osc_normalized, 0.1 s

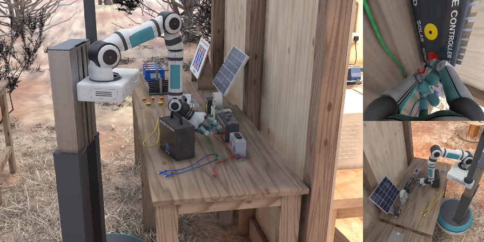R 530 274 45, 79 9 -61, 43 -79 43, 45, tips 0 32 90, 18 2 149, 18 27 153, -16 22 108, 18 6 106. Base. Camera 720 -1948 897, -15 93 -33, 99 16 -1

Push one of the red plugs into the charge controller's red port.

[0.002, -0.004, 0.005, 0.000, 0.000, 0.000, 0.44, 0.000, 0.000, 0.000, 0.016, -0.001, 0.000, 0.014, 0.014, -0.004, 0.000, 0.000, 0.000, 0.000, 0.000, 0.000, 0.000, 0.000, 0.000]
